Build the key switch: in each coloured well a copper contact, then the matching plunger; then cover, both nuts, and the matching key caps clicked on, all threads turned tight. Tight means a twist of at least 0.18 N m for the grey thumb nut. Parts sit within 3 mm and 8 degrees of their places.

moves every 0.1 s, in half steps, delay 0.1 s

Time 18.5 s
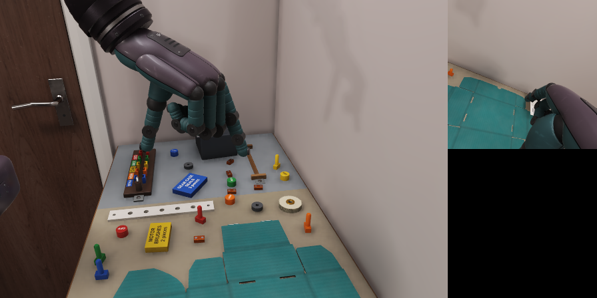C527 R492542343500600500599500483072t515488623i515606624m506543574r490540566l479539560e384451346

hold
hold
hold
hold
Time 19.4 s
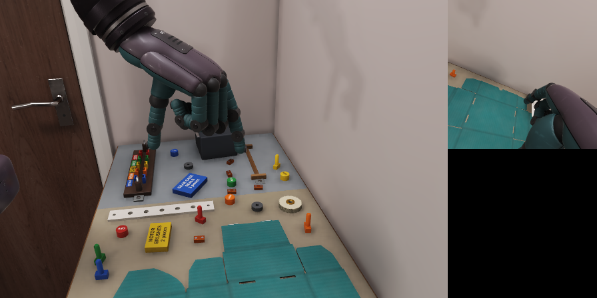C527 R493542346500600500599500486060t515496625i515598626m506543574r490540566l479539560e386451346

R553484619499464502500t500511500i500488500
R553484634499460502500t500511500i500488500
R547484645500458500500t500511500i500488500
R540486651502458501500t500510500i500488500
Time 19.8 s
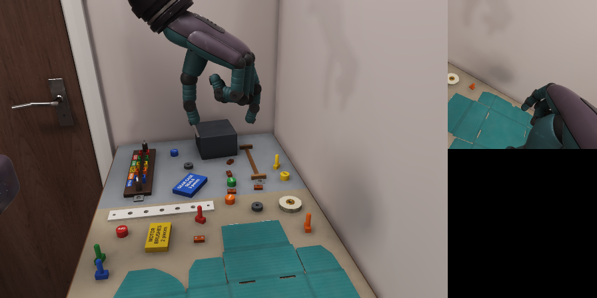C527 R500540361499600499600501501041t515508625i515584625m506543574r490540566l479539560e394452346

R531486655503458499500t500509500i500488500
R522488655502458501500t500509500i500490500
R514490655501458498500t500510500i500495500
R506492658501458498500t500503499i500495499
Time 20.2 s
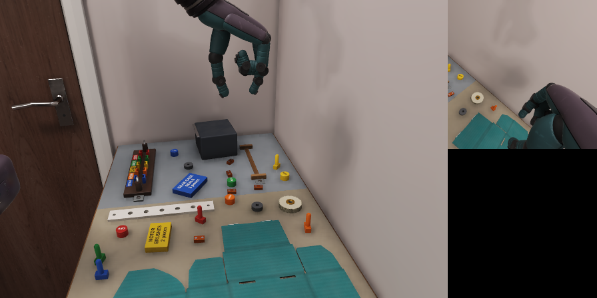C527 R508538389498600499596502528019t515521625i516568626m506543574r490540566l479539560e405455349

R497494658503460499500t501512497i502485496m500500498r500501498l500500498
R489494657503460499500t500503499i500497499m500501500r500501500l500500499
R480496655503460499500t501510498i501493498m500500499r500500498l500500498
R472496655503460499500t500497501i499505502m500500501r500500501l501500501
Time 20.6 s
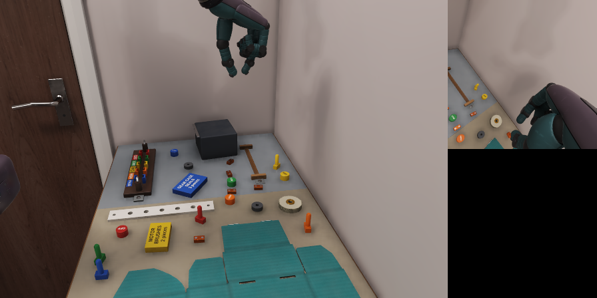C527 R509537415499600499587502549003t516532623i517557623m506543573r490540565l478539559e415459353

R464498647503462499500t500504499i500497499m500500499r500500499l501500499
R461498635503464499500t499495502i498507502m500500501r500500501l500500501
R464498611503470499500t499497501l500500501
R468498584501478498500
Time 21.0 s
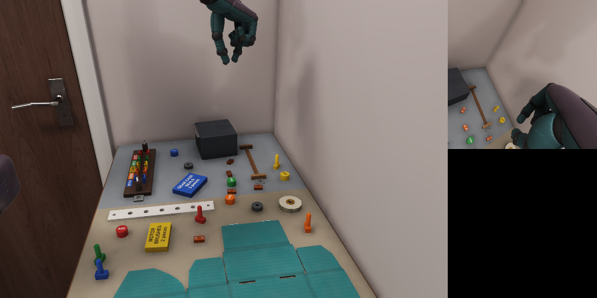C527 R504537440499600500574501567003t516533623i516559624m506544573r490540565l479539558e422463360

R477498551501486498500i500502500
hold
R494498508
hold
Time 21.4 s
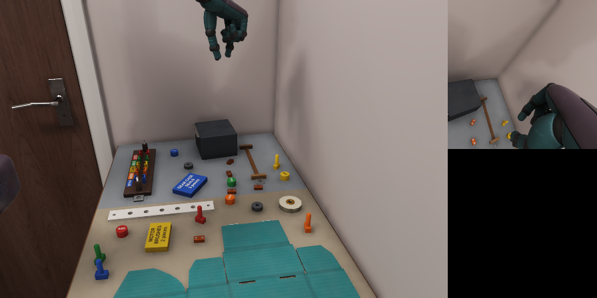C527 R500537451500600500567500574009t515530624i515564625m506544574r490540566l479539560e425466364

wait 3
R497498496
R495496496
hold
hold
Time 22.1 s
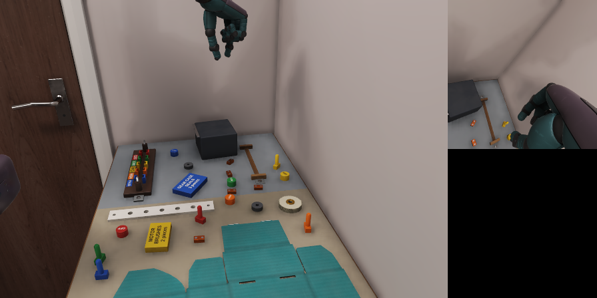C527 R500537451500600500567500575009t515530624i515564625m506544574r490540566l479539560e425466364

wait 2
R496500498
R496508498e503510499
R496518498e503522499
R497532496e503536499
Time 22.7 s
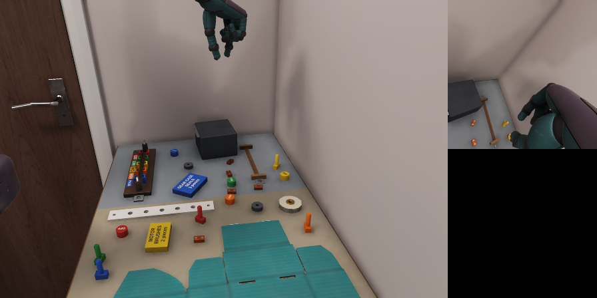C527 R500537451500600500567500575009t515530624i515564625m506544574r490540566l479539560e425466364

R496542498e502546501
R496554498e502552501
R496562498e504556502
R496562498e504558502
